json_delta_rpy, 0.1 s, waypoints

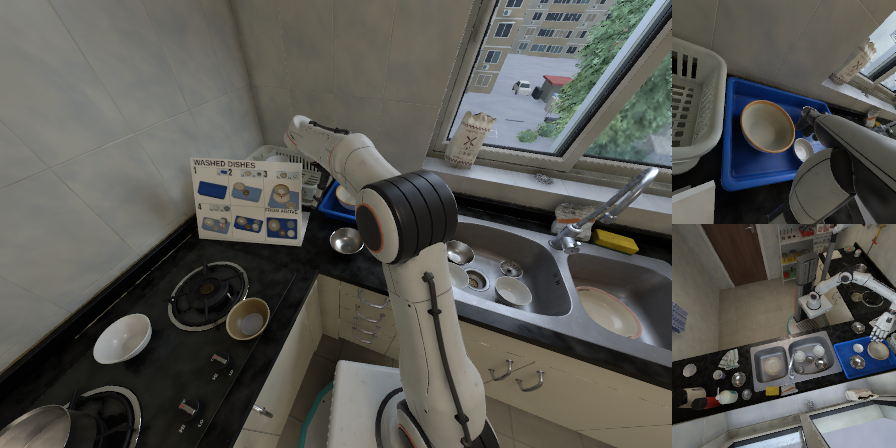R 668 256 956, -7 6 -100, 64 -76 -9, 136, tips 27 -16 175, 30 184 148, 5 184 149, -18 186 143, -43 176 121. Base. Camera 22 168 1480, 70 9 -71, 13 -99 0

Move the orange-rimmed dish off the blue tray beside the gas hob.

{"arm": {"position": {"x": 93.9, "y": -37.9, "z": 0.1}, "rotation": {"roll": -0.1, "pitch": -0.4, "yaw": -2.8}, "thumb": {"thumb_x": 0.0, "thumb_y": 0.1, "thumb_z": 0.0}, "index": {"index_x": -0.1, "index_y": -0.1, "index_z": 0.0}, "middle": {"middle_x": 0.0, "middle_y": -0.3, "middle_z": 0.2}, "ring": {"ring_x": 0.1, "ring_y": -0.9, "ring_z": 0.9}, "little": {"little_x": 0.0, "little_y": 0.1, "little_z": 0.1}}, "base": {"forward": 0.1, "left": 0.3, "turn_left": 0.0}}
